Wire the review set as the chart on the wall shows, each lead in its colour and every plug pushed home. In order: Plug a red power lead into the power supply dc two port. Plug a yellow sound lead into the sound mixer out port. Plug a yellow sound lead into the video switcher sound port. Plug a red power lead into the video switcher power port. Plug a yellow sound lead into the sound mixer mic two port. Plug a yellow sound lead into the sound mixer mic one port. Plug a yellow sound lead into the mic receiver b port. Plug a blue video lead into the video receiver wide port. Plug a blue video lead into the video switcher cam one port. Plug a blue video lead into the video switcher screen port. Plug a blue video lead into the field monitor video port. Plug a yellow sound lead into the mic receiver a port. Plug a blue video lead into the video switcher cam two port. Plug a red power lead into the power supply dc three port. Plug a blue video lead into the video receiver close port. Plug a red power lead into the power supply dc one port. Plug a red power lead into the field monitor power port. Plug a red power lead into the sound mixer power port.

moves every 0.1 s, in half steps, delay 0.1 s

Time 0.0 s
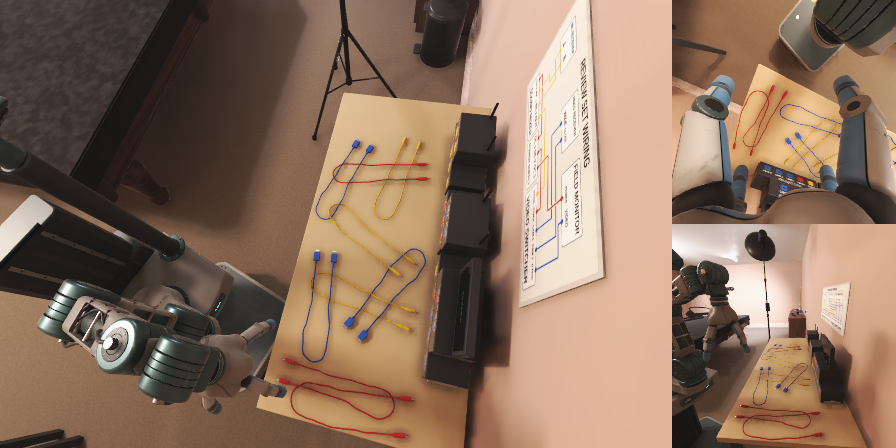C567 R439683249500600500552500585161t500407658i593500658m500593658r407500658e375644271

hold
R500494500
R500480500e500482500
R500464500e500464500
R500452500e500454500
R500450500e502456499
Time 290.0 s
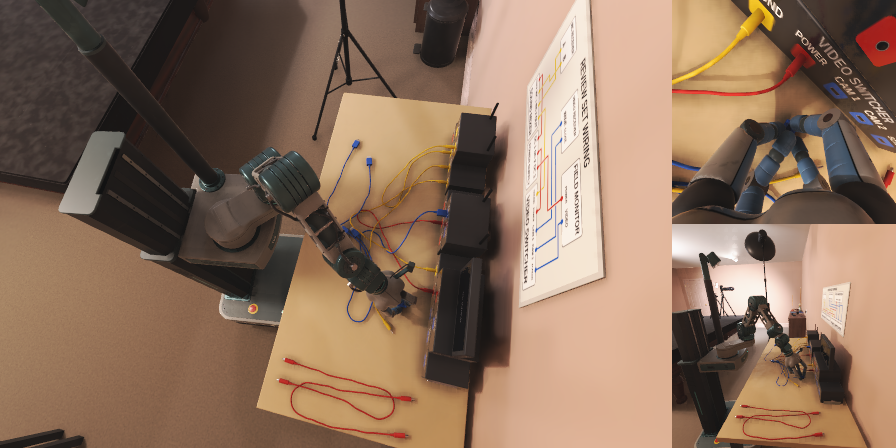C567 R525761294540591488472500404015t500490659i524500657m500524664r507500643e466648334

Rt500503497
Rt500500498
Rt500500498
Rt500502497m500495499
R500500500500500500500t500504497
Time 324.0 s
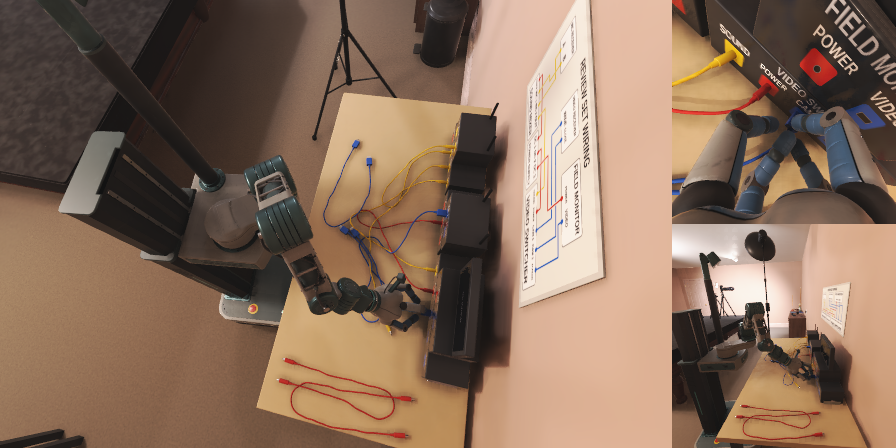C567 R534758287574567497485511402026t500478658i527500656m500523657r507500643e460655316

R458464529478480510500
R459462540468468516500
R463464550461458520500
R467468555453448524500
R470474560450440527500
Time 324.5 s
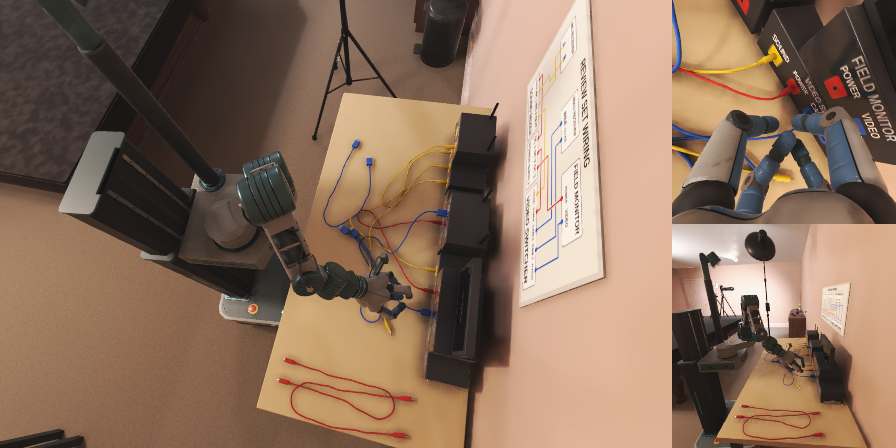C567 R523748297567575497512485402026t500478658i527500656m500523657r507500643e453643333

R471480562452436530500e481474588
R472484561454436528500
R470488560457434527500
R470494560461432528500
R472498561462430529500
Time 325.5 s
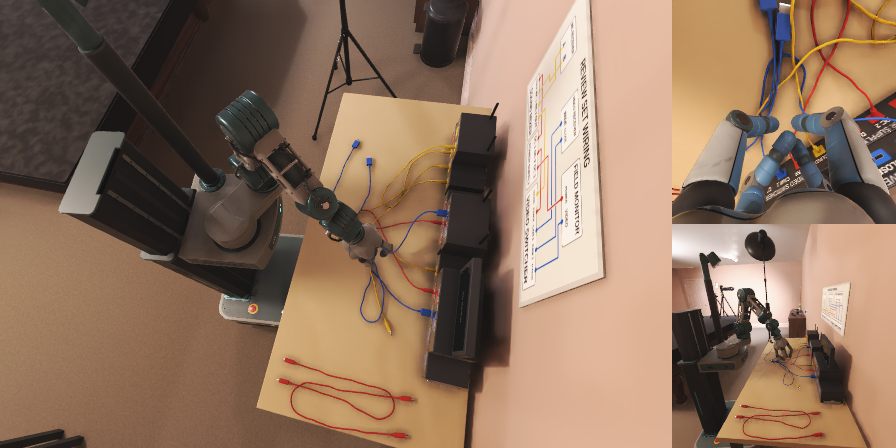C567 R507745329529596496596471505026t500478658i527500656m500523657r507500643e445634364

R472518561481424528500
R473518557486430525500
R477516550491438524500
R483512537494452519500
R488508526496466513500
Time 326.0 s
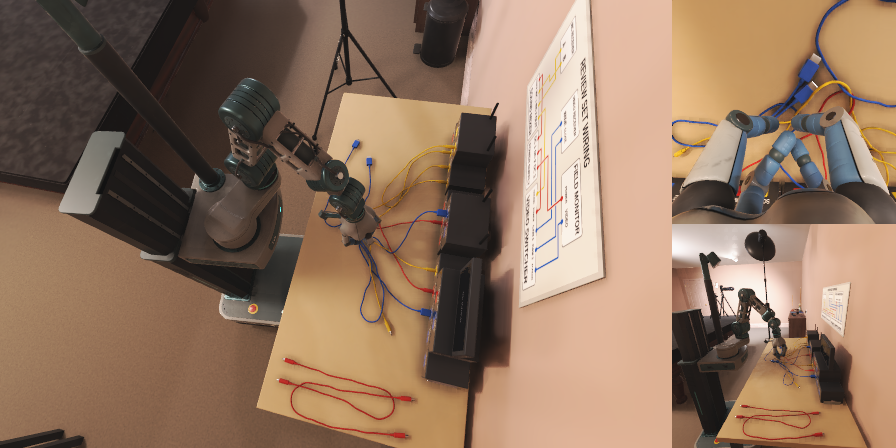C567 R499749343509599495576496564026t500478658i527500656m500523657r507500643e447635370

R491506516498480508500
hold
hold
hold
Rt500506500i510500501m500493500
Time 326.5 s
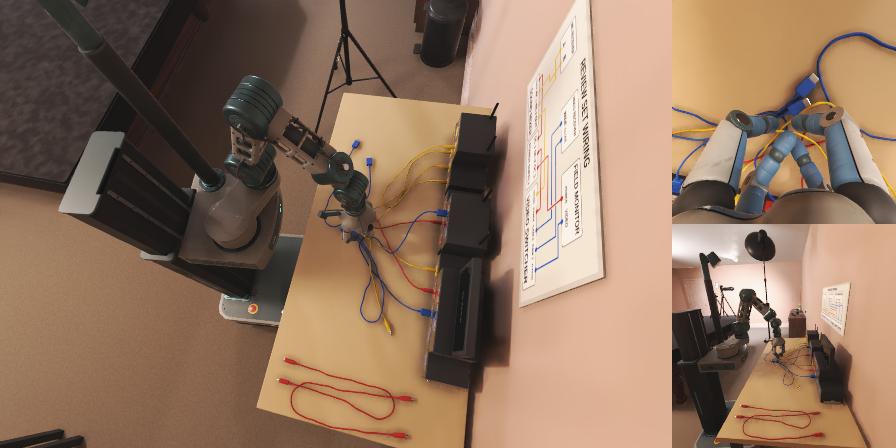C567 R498750346505600495568500573026t500478658i527500656m500523657r507500643e447635371

hold
Ri510500501
Ri510500500
Ri510500500
Ri509500500
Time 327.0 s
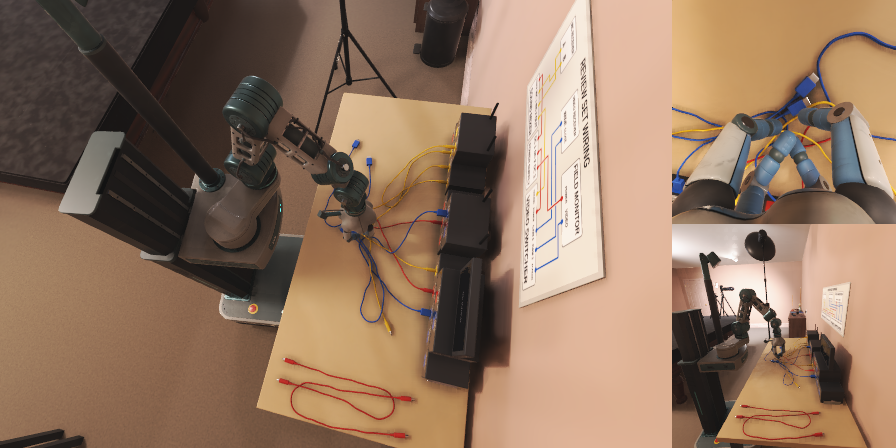C567 R498750346505600495568500573013t500484658i542500657m500516657r507500643e447635371

hold
hold
hold
R496514499500512500500
R494530498500524500500
R492538498500526500500
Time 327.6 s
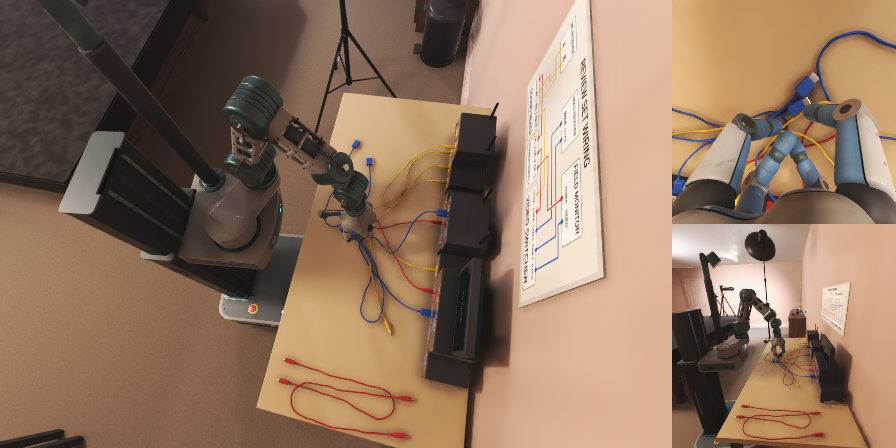C567 R497752346505600494572500569013t500484658i547500657m500516657r507500643e449636370

R495534496501522498500e515514492
R497526497e510514495
R500520500500504500500
R499514502
R499512502
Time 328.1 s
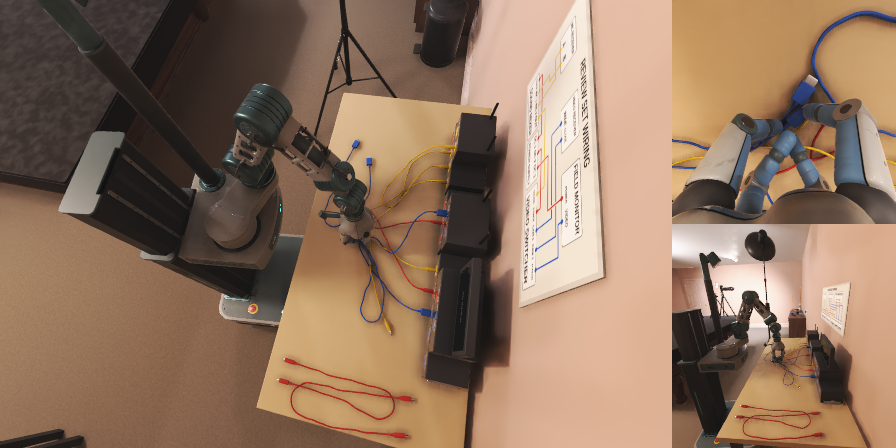C567 R496760345504600494580500559013t500484658i547500657m500516657r507500643e453639369

R497508503
R497508503i501500500
Ri502500501
R499504502i504500501
Ri503500501
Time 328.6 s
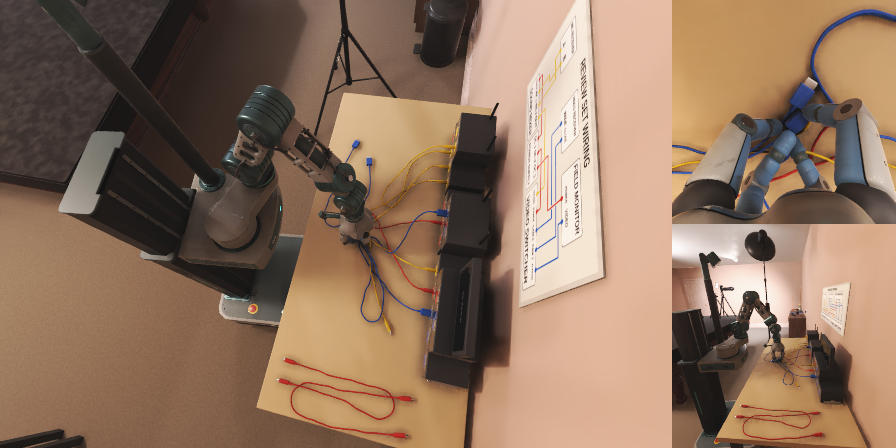C567 R496761346504600494580500559013t500484658i547500657m500516657r507500643e453639368

Ri502500501
Ri500500501
Ri498500500
Ri496500499
Ri494500499
hold
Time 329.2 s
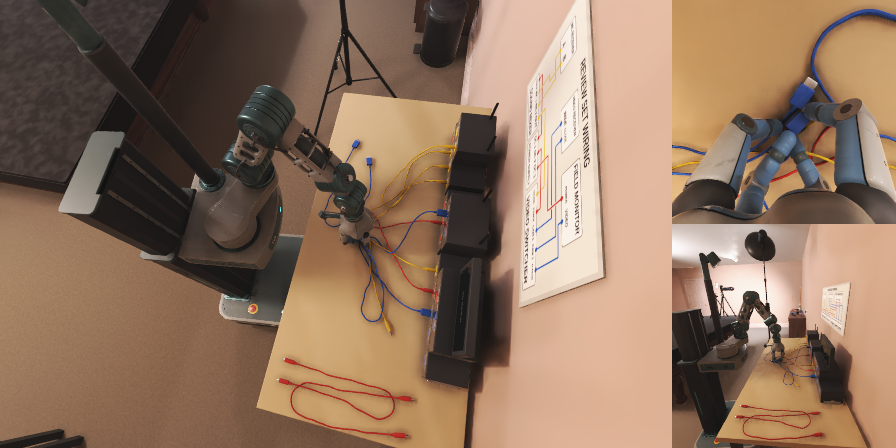C567 R496761346504600494580500559013t500484658i547500658m500515657r507500643e453639368

Ri495500499
Rt500506500i497500499m500496500
Ri499500499
Rt500505499i501500499m500495499
Rt500503499i502500500m500494498r501500499
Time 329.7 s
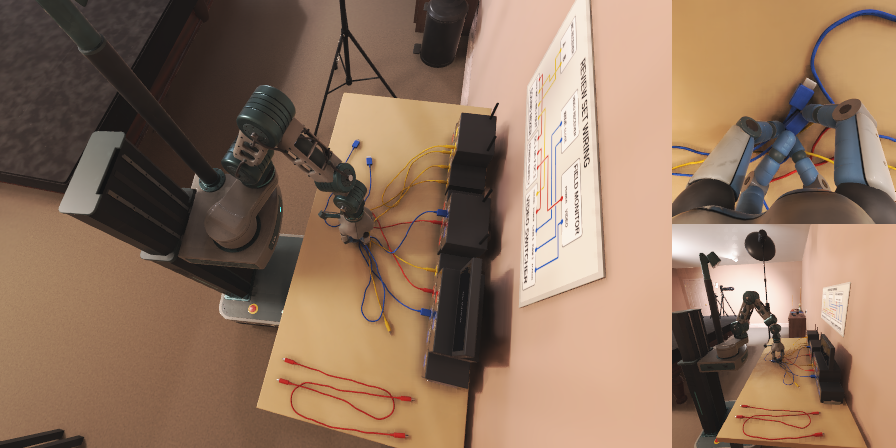C567 R496761346504600494580500559005t500489658i546500657m500512657r507500643e453639369

Rt500505499i503500501m500494498
Rt500506498m500493497
Rt500507497m500492496
Rt500501499i499500500m500494497
Rm500492495
Rt500502498i498500500m500492496
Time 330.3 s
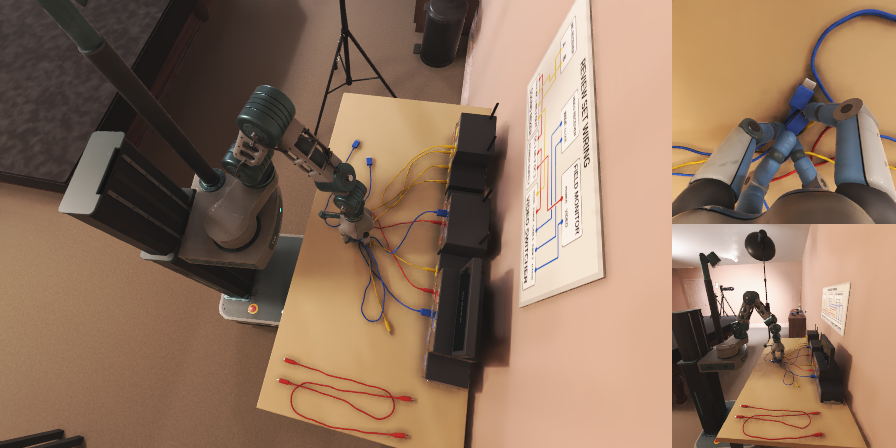C567 R496761346504600494580500559003t500489658i548500657m500511657r507500643e453639369

Rt500503497i497500500
Rt500504497m500492496r500500501
Rt500506497r499500501
Rt500507498r499500502
hold
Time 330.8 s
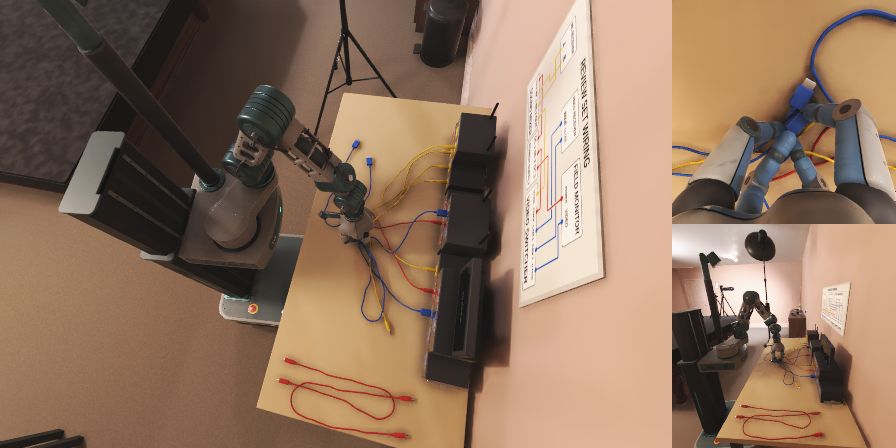C567 R496761346504600494580500559002t500489657i546500657m500510657r507500643e453639369

R500496500
R500490500t500501500i501500500m500493497r499500500
R500476500t500501499i502500500m500492496
R500466500t500502498
R500468500t500504497i501500500
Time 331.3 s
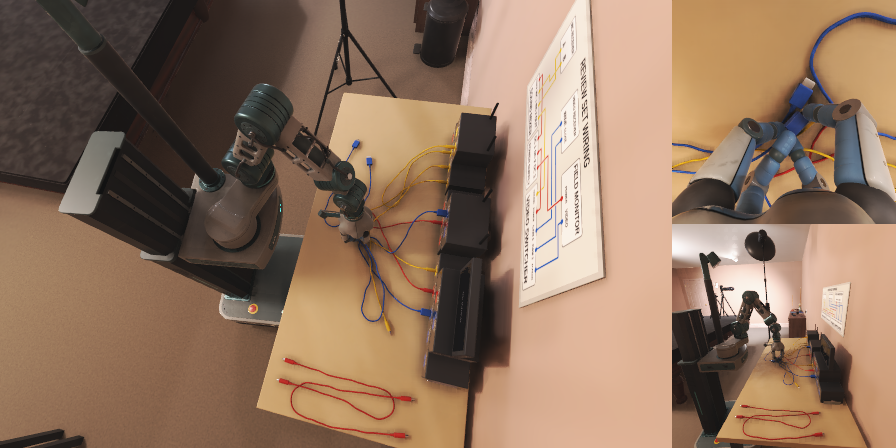C567 R496758346504600494580500559003t500489658i547500657m500510657r507500643e450637370

R500476500t500505497m500492496
R500486500t500506497r500500501
hold
hold
hold
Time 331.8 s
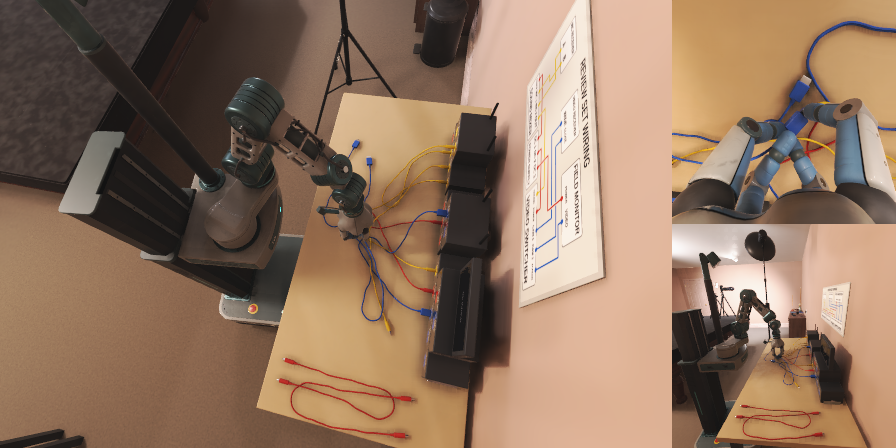C567 R496754346504600494580500559002t500489657i548500657m500510657r508500643e448636371

Rt500502500i496500501
Rt500503500
Rt500504500i496500501
Rt500505498i495500500
Rt500506497i495500500
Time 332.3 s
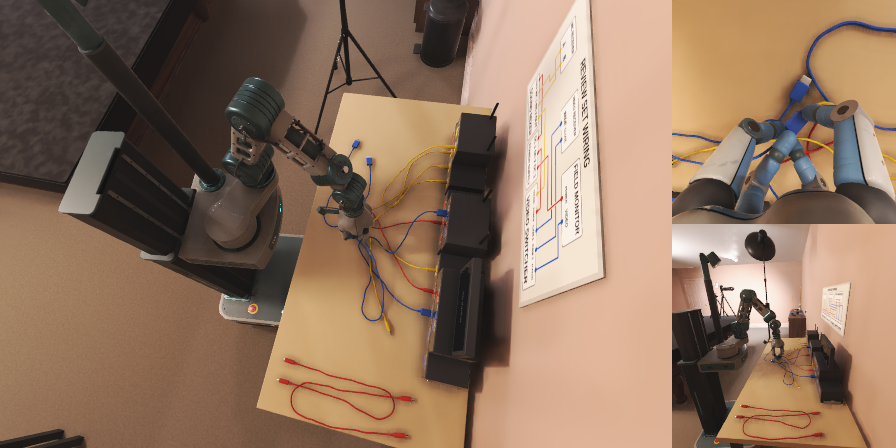C567 R496754346504600494580500559002t500490659i544500659m500510657r508500643e448636371

Rt500507496i494500500
hold
hold
hold
Rt500500499i493500499
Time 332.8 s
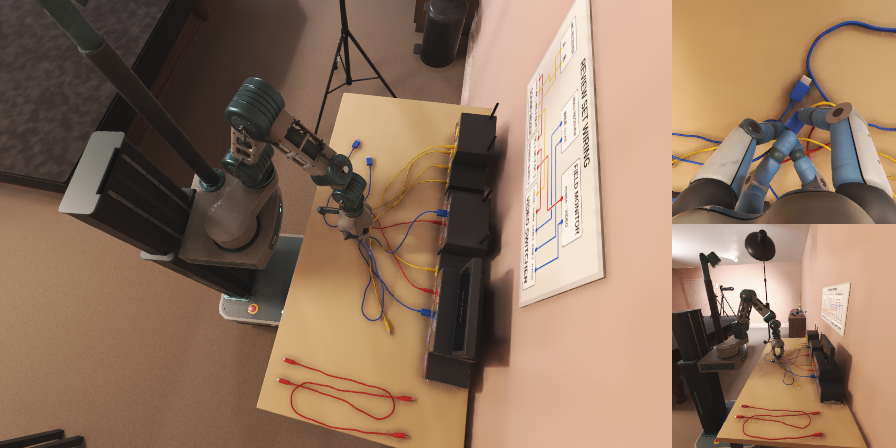C567 R496754346504600494580500559001t500490658i539500659m500511657r508500643e448636371

Rt500500498i492500499r499500500
Ri492500498
Rt500503497i492500497
Rt500506497i492500497m500492495
Rt500508497
